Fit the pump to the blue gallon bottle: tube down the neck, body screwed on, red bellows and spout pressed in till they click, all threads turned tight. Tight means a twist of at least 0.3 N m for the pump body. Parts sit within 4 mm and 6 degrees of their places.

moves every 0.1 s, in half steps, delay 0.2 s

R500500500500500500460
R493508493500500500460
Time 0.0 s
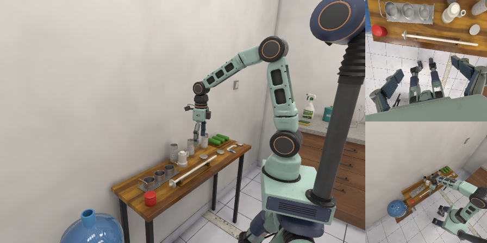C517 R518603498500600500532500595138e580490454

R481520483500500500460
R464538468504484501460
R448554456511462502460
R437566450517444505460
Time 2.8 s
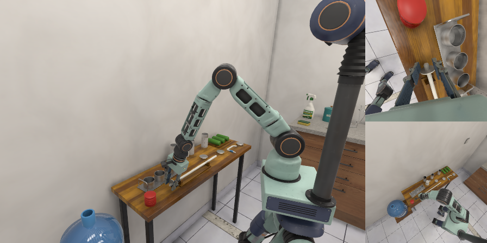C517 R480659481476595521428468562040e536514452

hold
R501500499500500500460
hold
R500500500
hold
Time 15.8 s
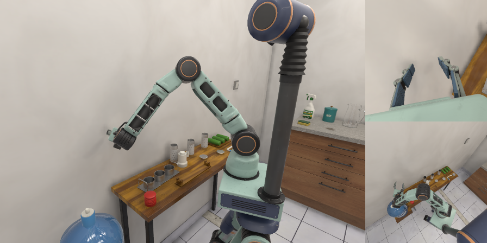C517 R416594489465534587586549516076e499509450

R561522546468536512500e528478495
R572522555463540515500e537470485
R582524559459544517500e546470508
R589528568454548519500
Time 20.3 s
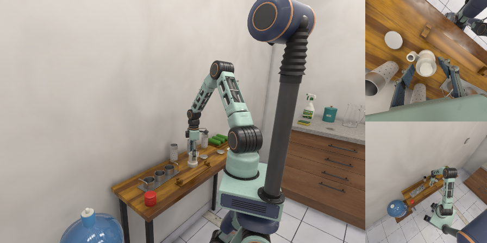C517 R512650551500600500511500401076e542512504

R500500500500500500460
R500500500500500500460
R500500500500500500460
R500500500500500500490
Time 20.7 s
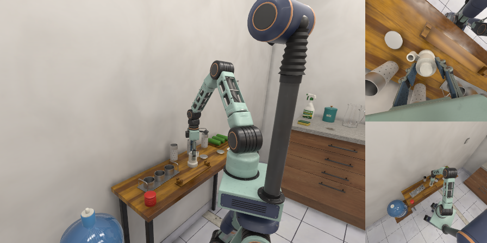C517 R512650551500600500511500401055e542512504

R500500500500500500490
R500500500500500500490
R500488500
R500464500
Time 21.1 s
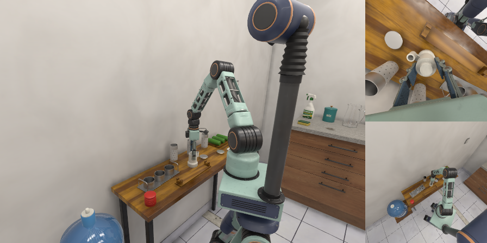C517 R512650551500600500511500401054e542512504

R498432496500490500500
R493402486500476500500
R482402469500452500500
R470430447498422499500e523464453
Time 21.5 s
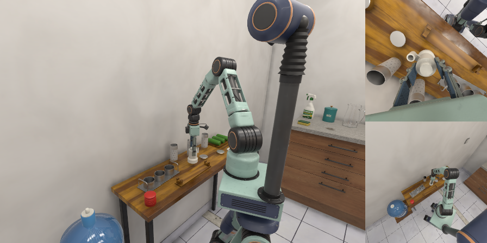C517 R512640551500600500517500401054e544508500

R457460430498404499500e516474464
R451476420498398499500e508480467
R448484414500398500500e502484470
R451488417497402500500
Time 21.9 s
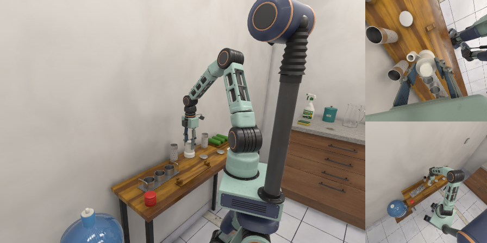C517 R504626538500600500569500428054e548500489

R452490418497400500500
R452490421497398500500
R455490423499398502500e502494489
R457488425499398502500e502498494
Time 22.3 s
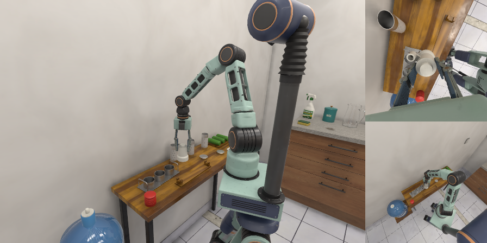C517 R494624520500600500600500495054e548496482

R459490429500402500500e500500497
R457490428498400499500
R457490428497400500500
R457490430497400500500
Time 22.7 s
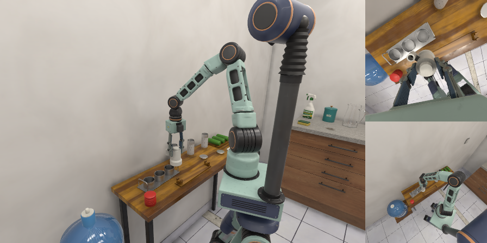C517 R485622503500600501575499566054e548495480

R456492432500400500500e490512523
R453494435499400502500
R452498439497400500500
R448500441498400499500
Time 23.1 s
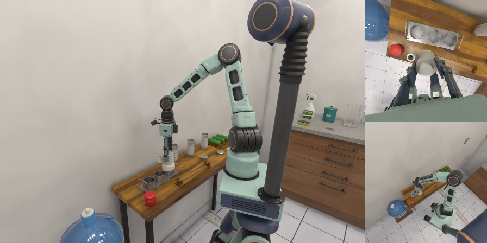C517 R475620488500600501508499600054e546497482

R442504441500400500500e455540548
R438506446499400502500
R439510449499400502500
R436510446499398502500
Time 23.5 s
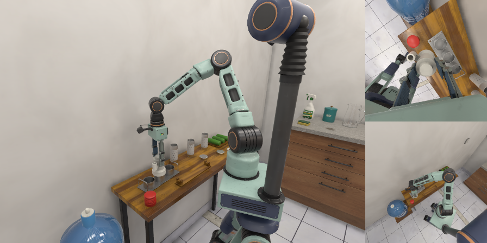C517 R464620475501600500438500578054e539503491

R435510443499400502500e431558527
R437508447499402502500e429560520
R436510446500400503500e426560512
R434510445500400503500e425558501
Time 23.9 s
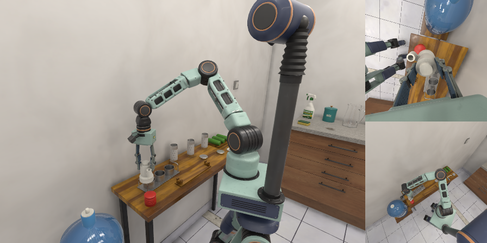C517 R448622462501600500400501504054e520518500

R433510443500400500500e424560489
R430510441500398500500e424562481
R427510438500398503500e423560472
R425510437500398503500e427556462
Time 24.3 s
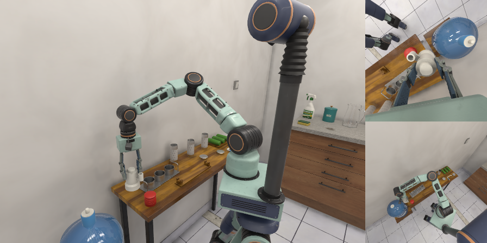C517 R435625451501600500419501441054e508528499

R422512434499400502500e427556449
R418514430499398502500e427560438
R424512435500412503500e438552435
R435508443500428503500e451542438
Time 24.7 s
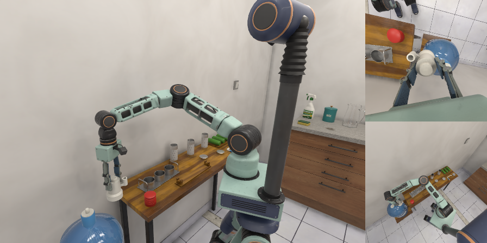C517 R419627437501600500483500402054e490542491

R458504463499452502500
R482502484
R496500499500496503500
hold
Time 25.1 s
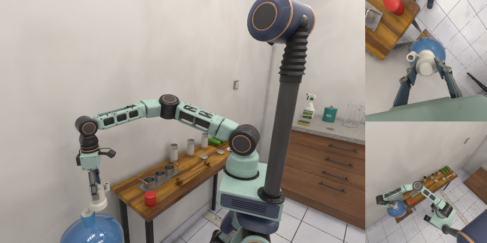C517 R407629426501600500529500404054e479552477

hold
R474500499
R452504497
R443514495
